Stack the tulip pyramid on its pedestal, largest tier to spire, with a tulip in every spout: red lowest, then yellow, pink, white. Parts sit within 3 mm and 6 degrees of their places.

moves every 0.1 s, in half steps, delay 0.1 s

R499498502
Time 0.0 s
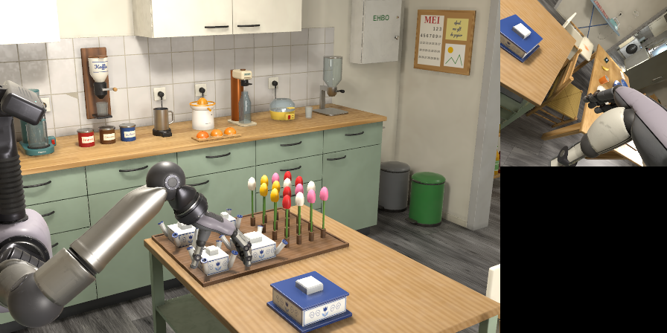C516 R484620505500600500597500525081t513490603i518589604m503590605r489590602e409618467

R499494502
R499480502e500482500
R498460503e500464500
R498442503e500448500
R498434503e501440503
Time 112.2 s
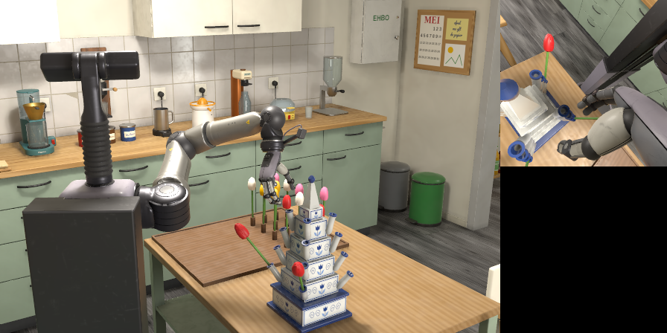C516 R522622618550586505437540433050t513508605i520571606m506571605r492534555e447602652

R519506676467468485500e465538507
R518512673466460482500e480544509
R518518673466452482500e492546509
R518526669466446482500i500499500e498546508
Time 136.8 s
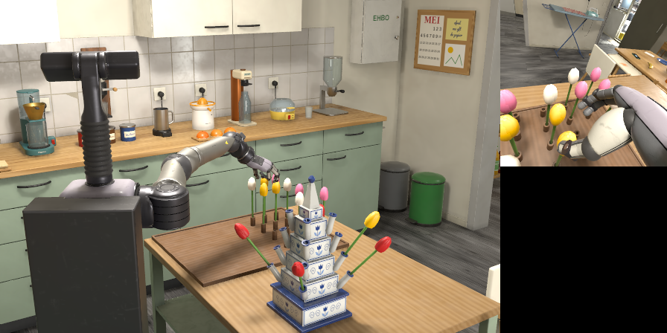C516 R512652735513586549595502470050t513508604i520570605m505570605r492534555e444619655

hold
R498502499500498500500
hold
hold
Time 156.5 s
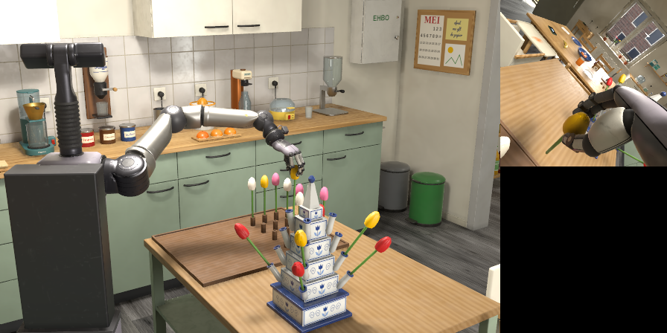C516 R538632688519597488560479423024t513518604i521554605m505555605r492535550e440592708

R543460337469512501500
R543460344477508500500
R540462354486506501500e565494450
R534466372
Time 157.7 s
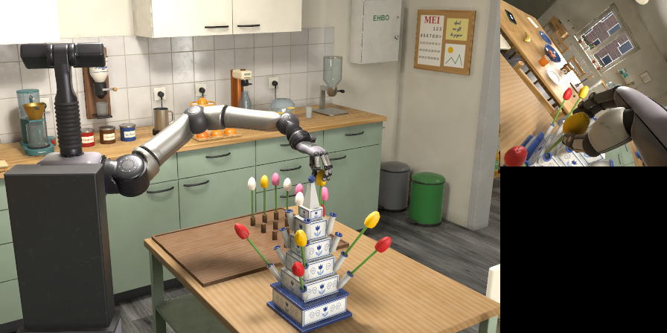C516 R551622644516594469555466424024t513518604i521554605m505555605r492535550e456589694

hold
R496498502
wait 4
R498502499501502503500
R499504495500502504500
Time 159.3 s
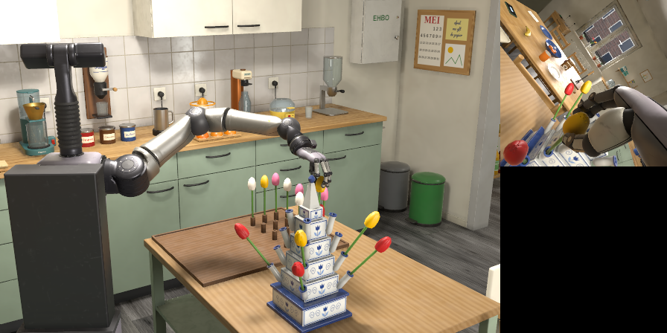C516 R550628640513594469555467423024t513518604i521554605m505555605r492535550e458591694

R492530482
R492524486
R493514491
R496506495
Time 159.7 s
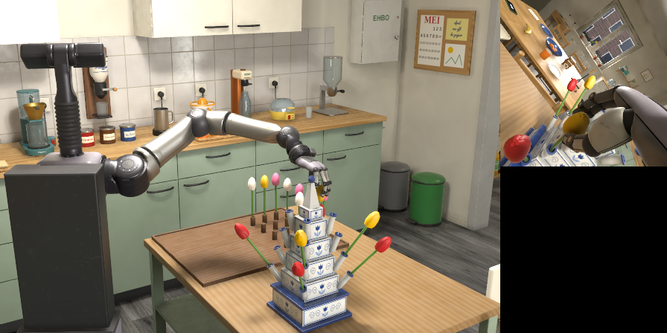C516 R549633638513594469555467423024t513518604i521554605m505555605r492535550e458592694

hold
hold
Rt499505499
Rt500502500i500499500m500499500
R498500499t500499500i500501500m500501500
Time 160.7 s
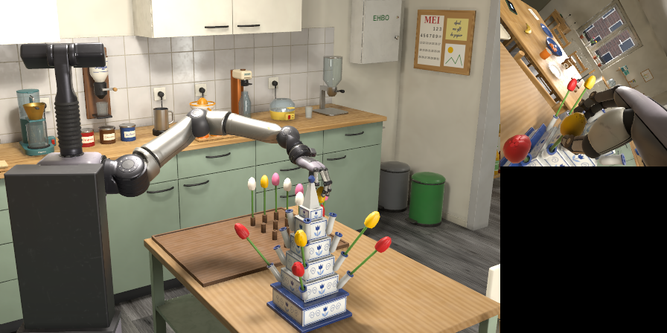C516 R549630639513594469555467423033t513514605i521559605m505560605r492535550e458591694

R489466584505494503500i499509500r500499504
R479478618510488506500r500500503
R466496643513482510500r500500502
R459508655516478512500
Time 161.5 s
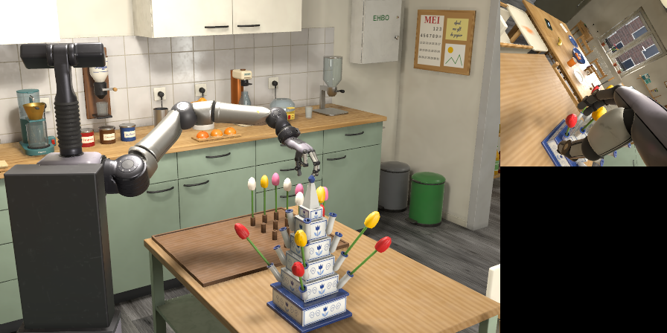C516 R541629679508598483570482431050t513508605i520570605m505571605r492534555e443587703

R446540649520472510500
R446542647518472508500
R446544647518472506500
R446546647516472505500
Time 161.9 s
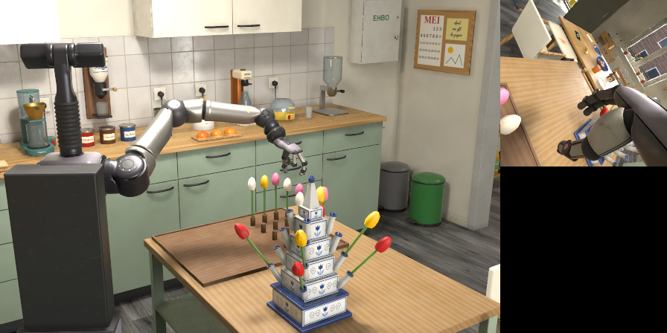C516 R533635704505600494581492442050t513508605i520570605m505571605r492534555e436587707

R443548647515472502500
R443548647515474502500
R442548645513476501500e472538528
R442548640513478501500
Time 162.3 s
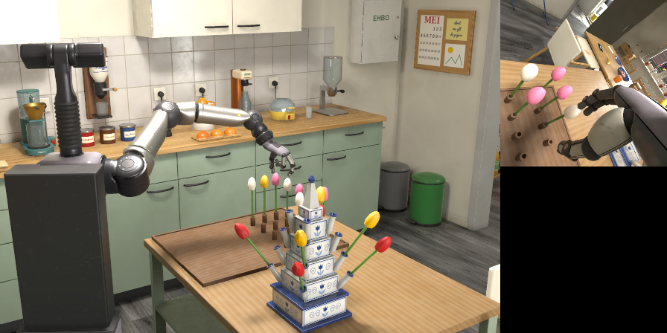C516 R524643729504600503589498454050t513508605i520570605m505571605r492534555e430591711

R448544632512482500500
R454538617510486499500
R463530594505490499500
R473522570
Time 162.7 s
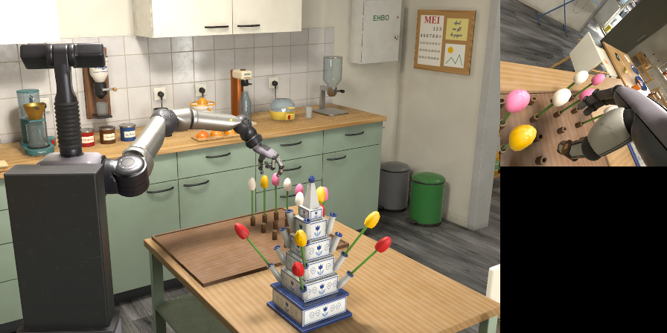C516 R516651750504600509593500463050t513508605i520570605m505571605r492534555e428598715

R482514543
R492508521
hold
hold
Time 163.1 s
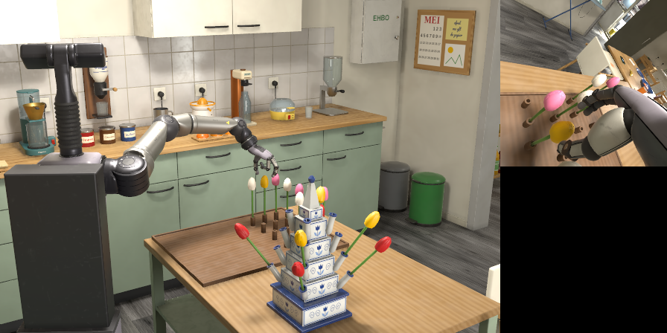C516 R513654758504599509594500465050t513508605i520570605m505571605r492534555e429602716

hold
R497498498
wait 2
R497512498503500499500t500505500i500495500m500495500
R496526500
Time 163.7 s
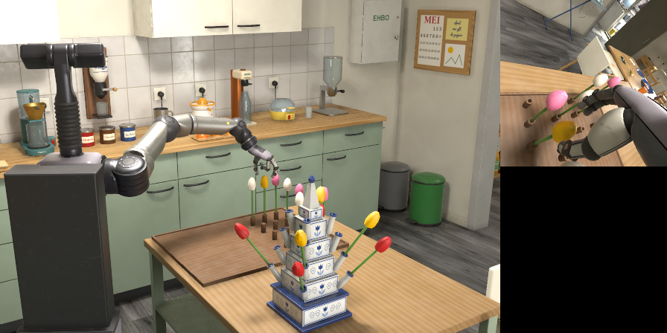C516 R513654758504599510594500465049t513508605i520569605m505570605r492534555e429602716

R496534500t500505500i500495500m500495500
R496534500t500504500i500495500m500495500
R496530500t500504500i500495500m500495500
R497524498t500504500i500495500m500495500
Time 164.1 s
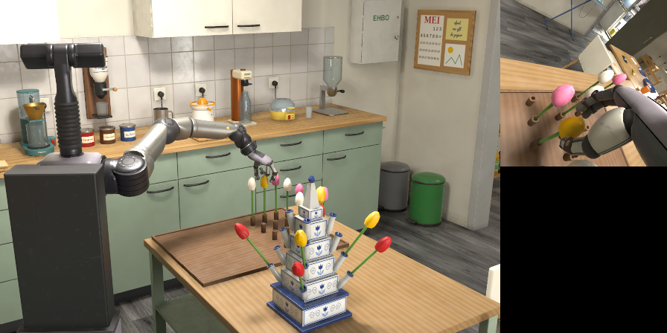C516 R513660758504599511594500465036t513514605i520563605m505563605r492534555e428604716

Rt500504500i500495500m500495500
Rt499504500i500495500m500495500
Rt499504500i500495500m500495500
Rt500505500i500495500m500495500
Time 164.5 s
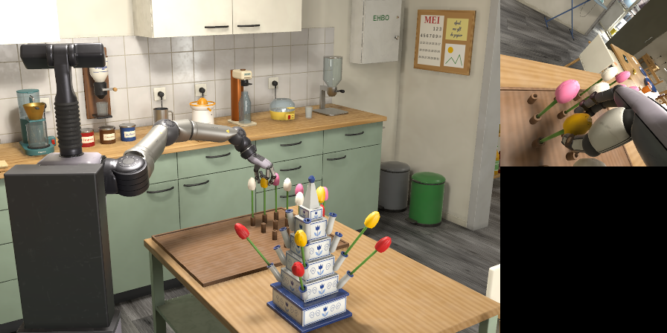C516 R513662758504599511594500465028t513518605i520557605m505558605r492534555e428605717

Rt500501500i500495500m500497500
Rt500503499i500499499m500499499
Rt500507498i500498499m500498498r500500498
Rt501508498m500498499
Rm500497499r500500497
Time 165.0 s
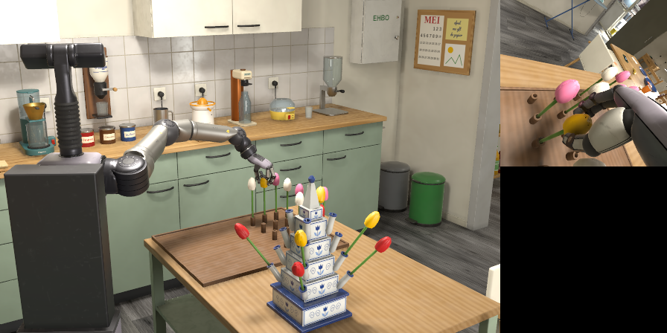C516 R513662758504599511594500465024t513519604i520555605m505557605r492534554e428605717

Ri499497499
Rt500506499m500496499r500500498
Rr500500498
hold
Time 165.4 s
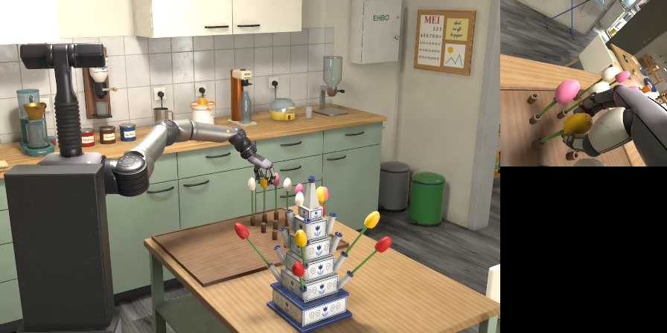C516 R513662758504599511594500465024t513519604i520555605m505556605r492534551e428605717

hold
R498476496r500501499
R498454496
R496432495
R496426486501504498500
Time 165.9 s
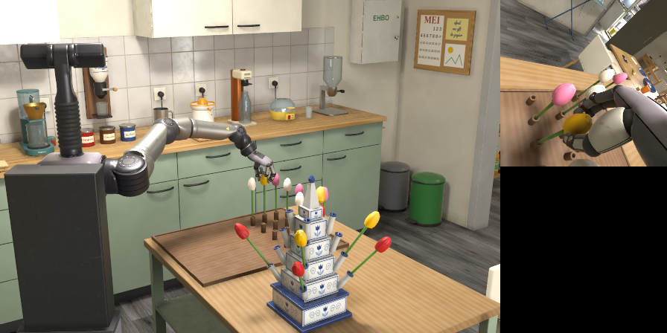C516 R513658758504599511594500465024t513519604i520555605m505556605r492535550e428604716

R500432449499516495500
R502442406498530492500
R503452369497542489500e448468497
R502458348498550487500e447476499
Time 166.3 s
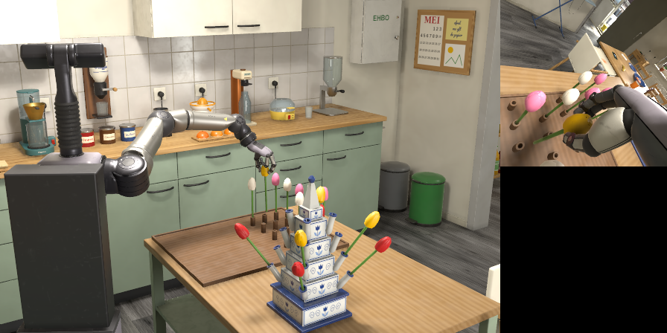C516 R513648749508599510590497456024t513519604i520555605m505556605r492535550e425597715

R501462338499554486500
R497464336501558482500
R494466334501562482500
R491468334502564480500
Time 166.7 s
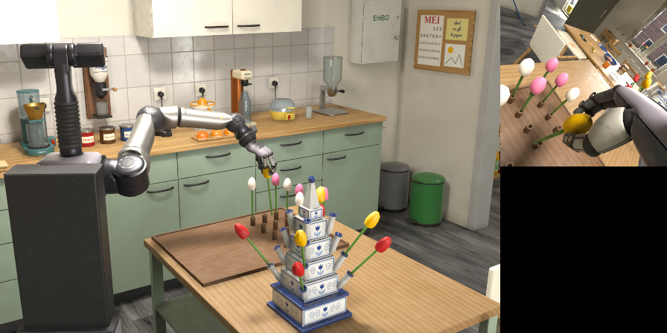C516 R514641720520598506569490428024t513519604i520555605m505556605r492535550e416593715

R489468335503564479500
R486468336506564478500
R481468335506564478500
R477470335509564477500
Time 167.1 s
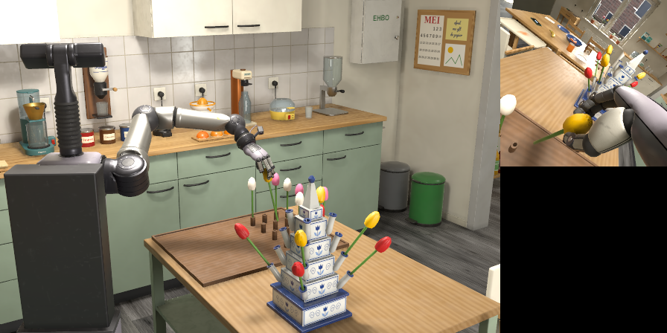C516 R513636694532595500538487408024t513519604i520555605m505556605r492535550e414593715

R474470336511564478500
R471470337512562477500e523502500
R469470337513560478500
R463470339513558478500
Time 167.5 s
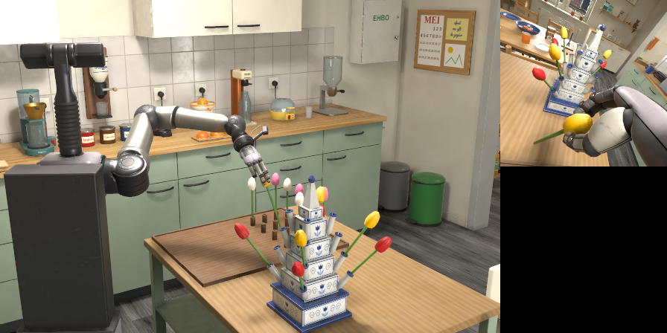C516 R510631667542590493502491400024t513519604i520555605m505556605r492535550e417592714

R459470341515554479500
R457468342515552479500
R456470343515548479500
R454472347514544480500
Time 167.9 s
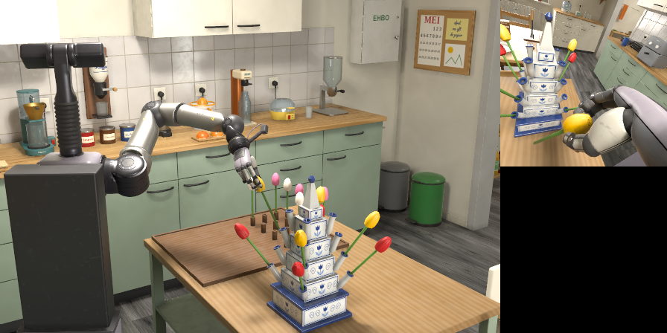C516 R504627644549586488476500403024t513519604i520555605m505556605r492535550e422589712

R455474357512538484500
R457478372511532486500
R464484395509526489500
R471490420506520490500
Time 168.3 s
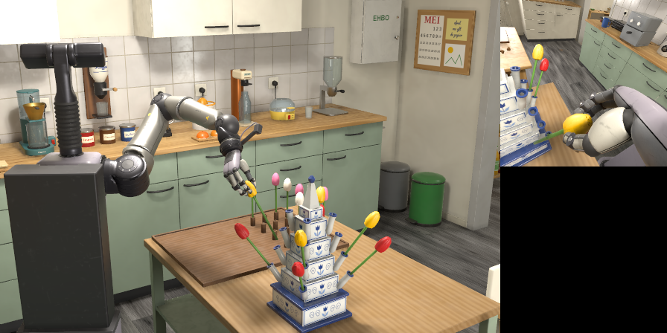C516 R497622619554582483455512411024t513519604i520555605m505556605r492535550e432580703

R481494449
R490496473502508497500
R494498490
hold
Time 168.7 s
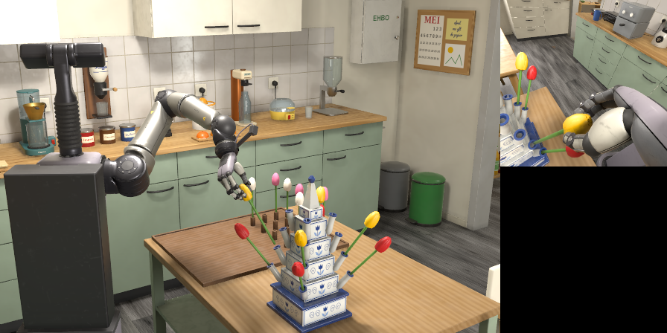C516 R495622612555581482450515414024t513519604i520555605m505556605r492535550e435578700

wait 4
R499500502
hold
hold
hold
R499500502501498498500
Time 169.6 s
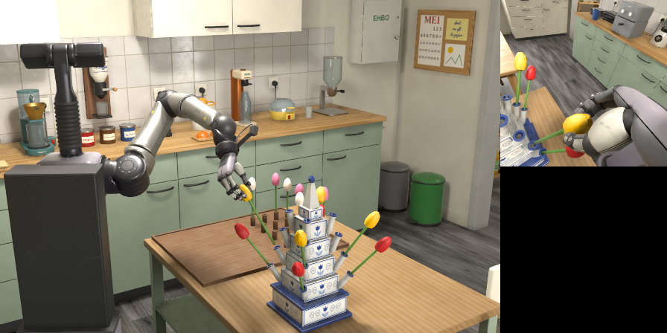C516 R495622612555581482450515415024t513519604i520555605m505556605r492535550e436578700

R501504503
R503512502
R508522498t499506499i500497500
R514530496
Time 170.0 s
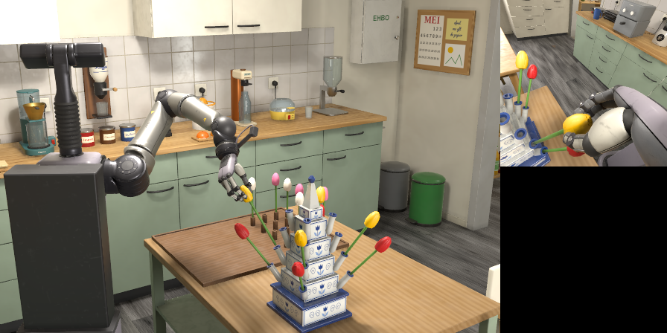C516 R496624612556581482451515414024t513519604i520555605m505556605r492535550e436578700

R519536495
R519538495
R517536494
R515530495
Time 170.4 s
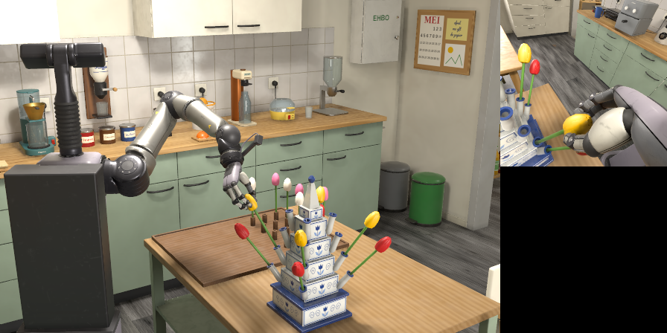C516 R500630611556581482451515414024t512519604i520555606m505556605r492535550e440579699

R511524497
R505516499
hold
hold
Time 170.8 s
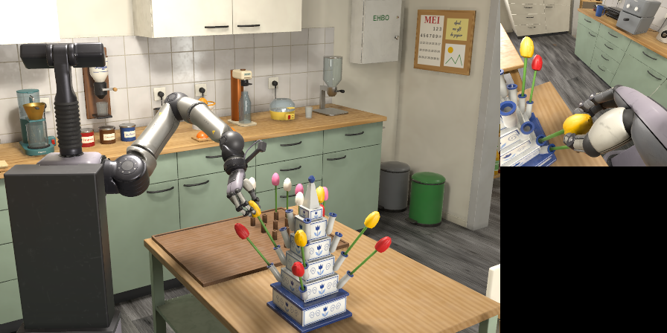C516 R501633611556581482451515414024t512519604i520555606m505556605r492535550e442580698

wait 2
R500500500t501503500i500499500m500498500
R500498500t501500500i500500501m500500501
Rt500498500i500502500m500502500
R497494501t499497500i500503500m500503500
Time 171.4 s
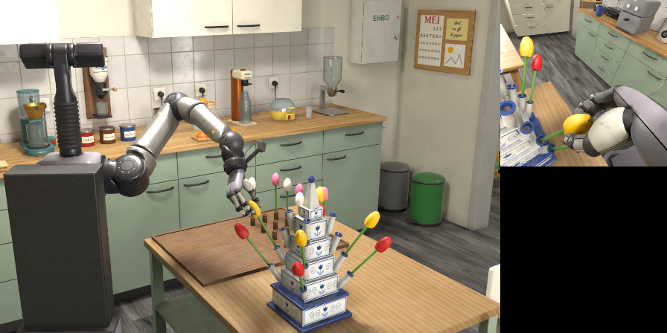C516 R501633611556581482451515414025t512518604i520555606m505557606r492535550e442580698

R487480502t499496500i500504499m500504499
R477460507t500493500i500511500m500509500r500500501
R475448515500498500500t501491500i500513500m500511500r500499503
R484444528497494501500t501494500r500499504
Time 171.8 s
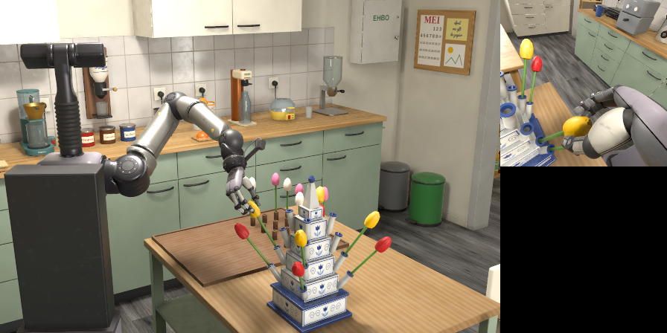C516 R500630612556581482451515414038t512513604i520563606m505563605r492535550e439579699

R515446560491484504500r500499504
R548450596484474507500
R573464627480464509500
R585480643479456511500r500500501
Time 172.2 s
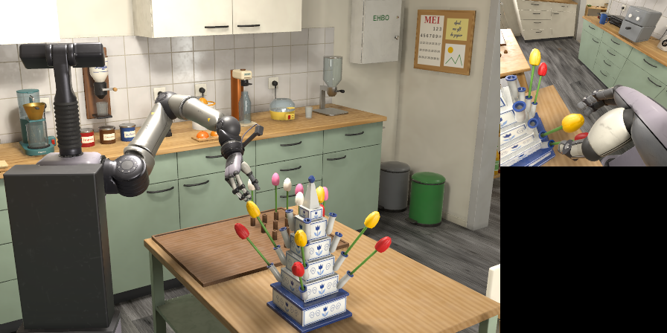C516 R503621622556581483459510409049t512508604i520571606m505570605r492533555e433582705

R589496648479450511500
R589508648479444511500
R590520646482438510500
R588528645483434509500
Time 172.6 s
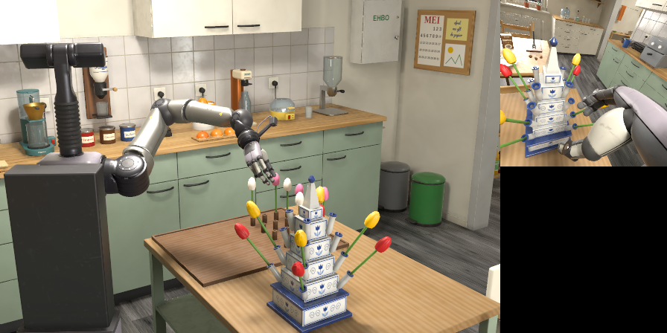C516 R518621646554583489486496401050t512508604i520571606m505570605r492533555e429588710

R588536645488432509500
R588540643490430508500
R589546641495428509500
R588550638498426508500
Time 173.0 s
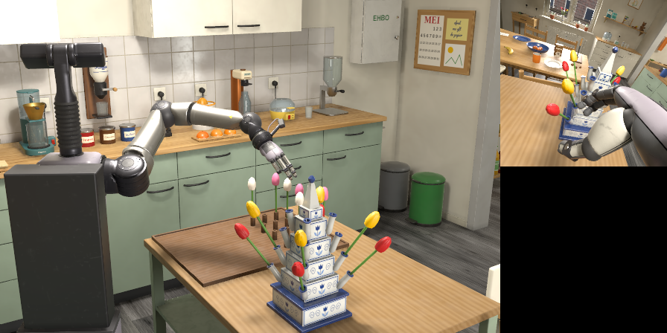C516 R531626667552586500519489402050t512508604i520571606m505570605r492533555e430588710

R588556638502426508500
R586558637504426509500
R584562636507428509500
R584564633509432508500
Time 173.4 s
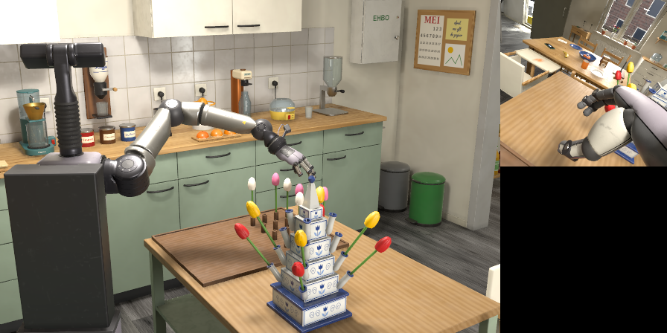C516 R547637693541589521561490421050t512508604i520571606m505570605r492533555e441586703

R578564623512438507500
R571560612513446505500
R560552591511456504500
R546542571510464503500
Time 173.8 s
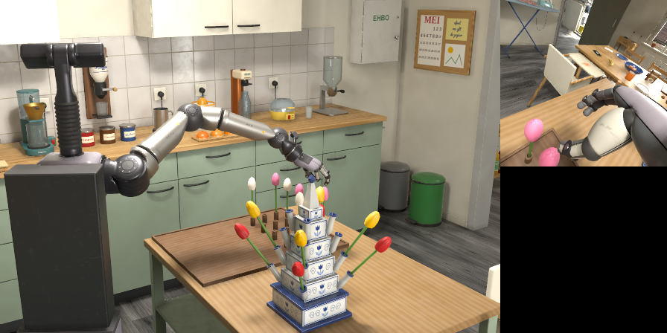C516 R558646712528589535582497443050t512508604i520571606m505570605r492533555e453589697

R530530543508476502500
R517518522506486501500
hold
hold
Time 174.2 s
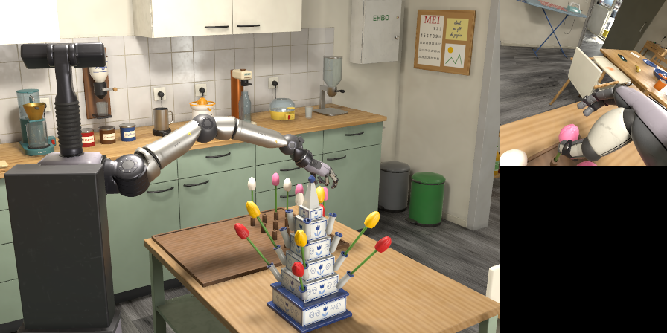C516 R564653722520588543591501458050t512508604i520571606m505570605r492533555e463597691

hold
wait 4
R498498496
hold
hold
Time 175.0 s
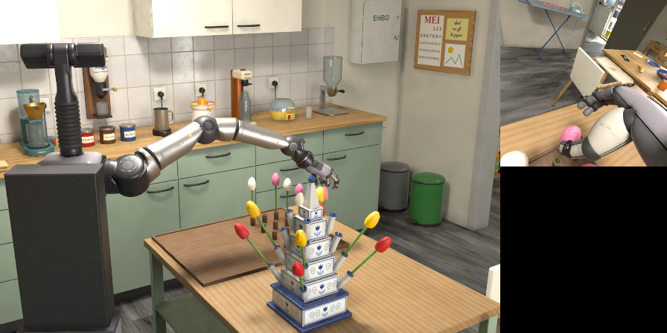C516 R564653722519588544591501458050t512508604i520571606m505570605r492533555e463597691

hold
hold
R496514500t500505500i500496500m500495500
R493528500498500499500
R493540500t500505500i500496500m500495500
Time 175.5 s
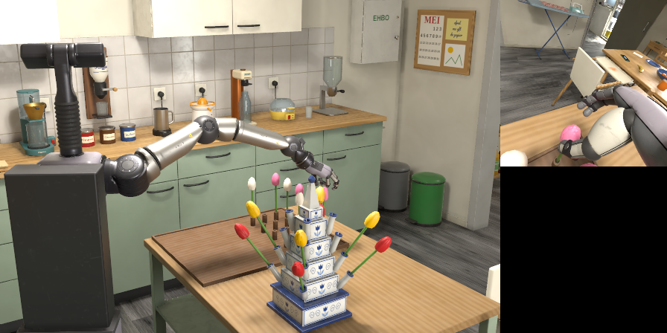C516 R564655722520588544591501458044t512511604i520568606m505567606r492533555e464598691

R495538501t500504500i500495500m500495500
R496534500t500504500i500494500m500495500
R497526498t500504500i500494500m500495500
Rt500504500i500493500m500495500
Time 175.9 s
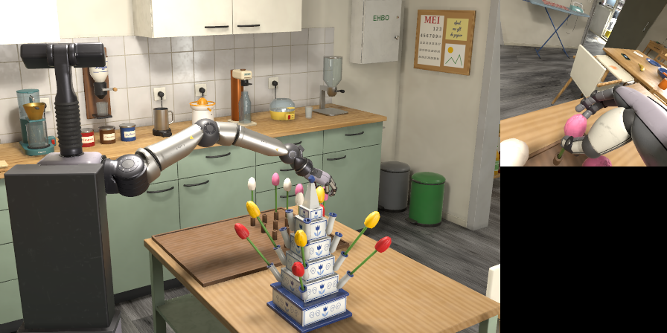C516 R564661722520588543591500458033t513516604i520562606m505561606r492533555e464600692

Rt500504500i500493500m500495500
R498500499t500504500i500493500m500495500
Rt500504500i500493500m500494500
Rt500501499i499498499m500499499
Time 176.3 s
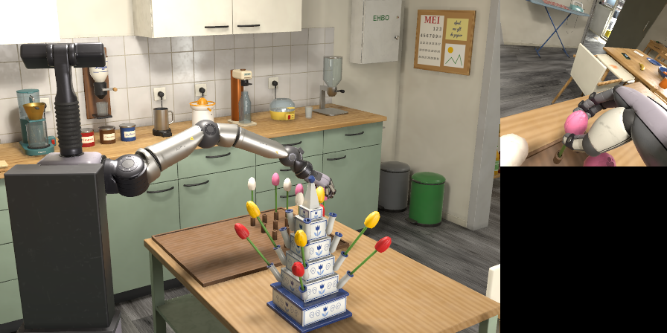C516 R564662722520588543591500458026t513518605i521555606m505556606r492533555e464601692

Rt500506499i499497499m500498499r500500499
Rt501508499r500500497
Ri500497499
Rm500497499
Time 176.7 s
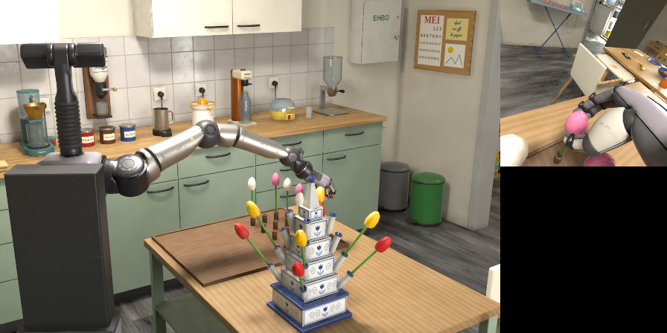C516 R564662722520588543591500458025t513518605i520555606m505556605r492534553e464601692

Rt500506499i499496499r500500498
R498486499
R498466499
R497444498r500501498
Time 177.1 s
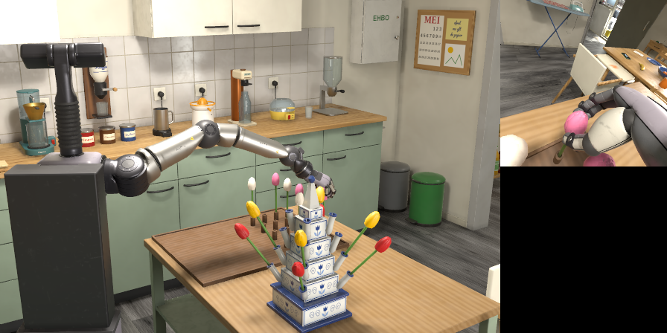C516 R564661722520588543591500458025t513518605i520555606m505556605r492534551e464601692

R496428495
R496420475497502501500
R501416440493508500500
R506420404489514503500
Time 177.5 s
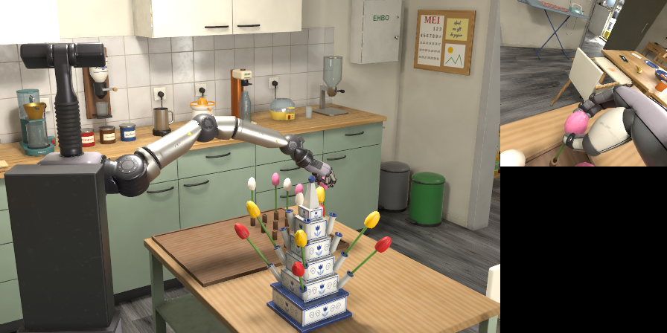C516 R564650720520588543591500458025t513518605i520555606m505556605r492535550e463595691

R511424376486518504500
R514430359484522504500
R515436353482524503500
R513438352480526502500
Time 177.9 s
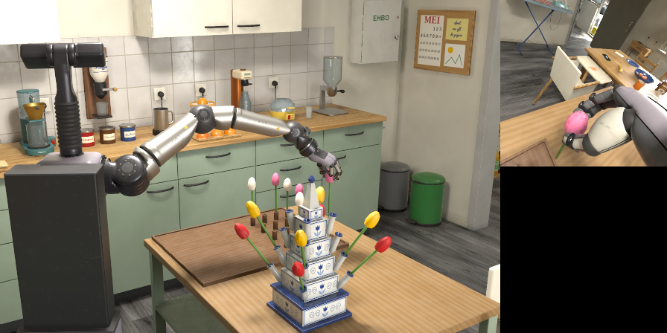C516 R566637697522592532585498447025t513518605i520555606m505556605r492535550e462586685

R509438352478526501500
R504438351478528501500
R497436352477528500500
R486434355478528498500
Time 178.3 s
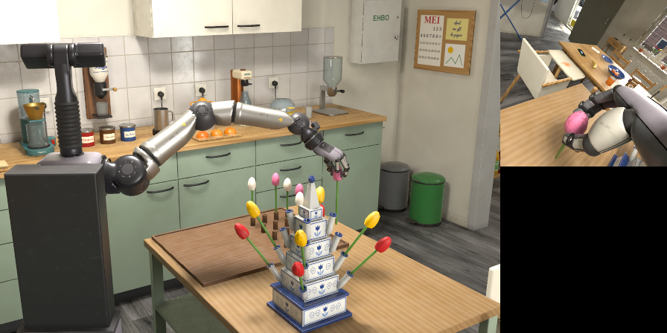C516 R568627673525595517576492436025t513518605i520555606m505556605r492535550e463583680

R475432357478528498500
R460428364479528497500
R444426371479526497500
R431428389480524498500
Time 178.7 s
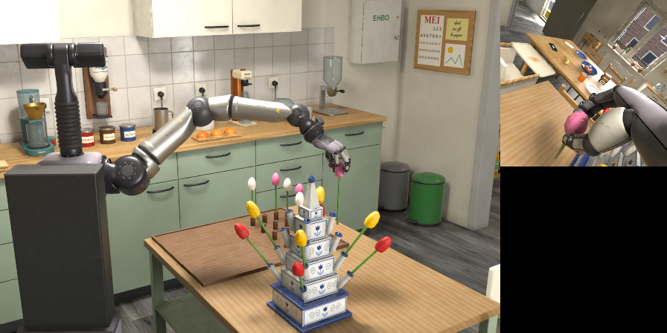C516 R563616649528596502565483426025t513518605i520555606m505556605r492535550e460578678

R420432408483520497500
R422446435488516497500
R432460457
R452476476496506500500
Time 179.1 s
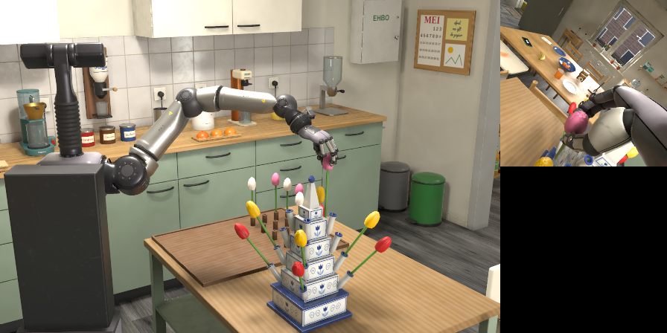C516 R551607636529595492558476422025t513518605i520555606m505556605r492535550e452572680

R472490488
R487496495
hold
R496498500
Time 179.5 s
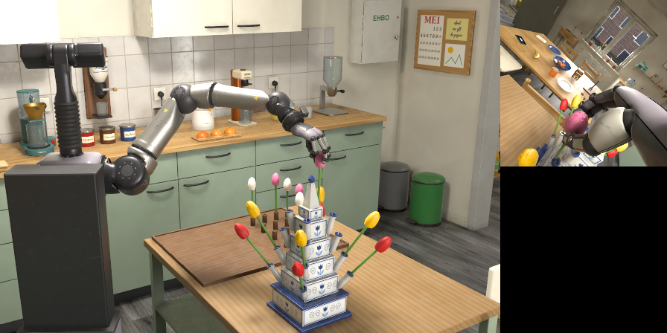C516 R548606635529595491557475421025t513518605i520555606m505556605r492535550e450571681

hold
hold
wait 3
Rt499506498i500497499m500498499
R498498503
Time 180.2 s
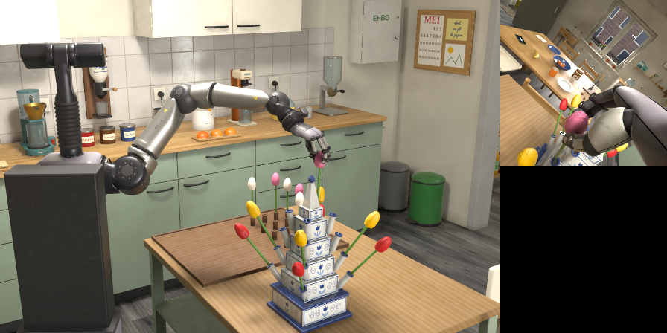C516 R548606635529595491557475421025t513518605i520555606m505556605r492535550e450571681

hold
hold
hold
hold
R495502497501500503500
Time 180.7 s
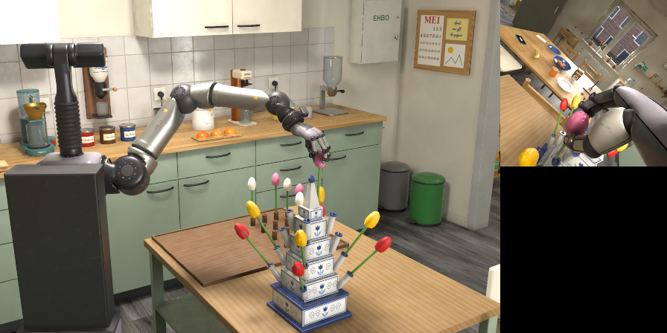C516 R548606635529595491557475421025t511518604i520555605m505557605r492535550e450571681

R494506494501502503500
R492508493t501507499
R494510494
R494512494
